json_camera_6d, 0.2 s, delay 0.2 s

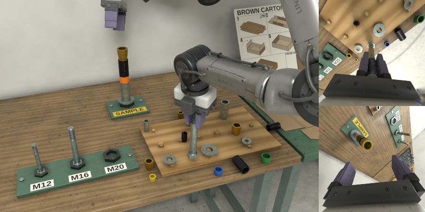R -145 -264 1089, -8 98 16, -11 15 -98, 94. L 96 35 880, 8 77 64, 84 29 -46, 19. Base. Camera 672, -1 -84 -55
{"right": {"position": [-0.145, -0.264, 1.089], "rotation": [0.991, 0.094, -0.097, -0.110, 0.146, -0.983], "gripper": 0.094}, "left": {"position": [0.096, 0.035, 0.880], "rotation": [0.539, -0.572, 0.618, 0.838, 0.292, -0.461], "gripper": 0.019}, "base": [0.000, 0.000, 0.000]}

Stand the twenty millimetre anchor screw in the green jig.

{"right": {"position": [-0.146, -0.264, 1.089], "rotation": [0.991, 0.095, -0.097, -0.110, 0.146, -0.983], "gripper": 0.094}, "left": {"position": [0.027, 0.001, 0.867], "rotation": [0.384, -0.615, 0.689, 0.921, 0.206, -0.329], "gripper": 0.010}, "base": [0.000, 0.000, 0.000]}
